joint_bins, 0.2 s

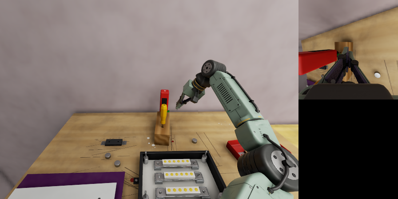R joints 57 94 -66 66 104 -89 24, 861 -167 146, 33 40 -86, -11 -88 -46, 0. Torso joints 618. Base. Camera 247 -1 515, 88 -1 -48, -1 -100 0

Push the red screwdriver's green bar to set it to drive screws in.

127 122 126 135 124 131 131 0 128 128 128 128
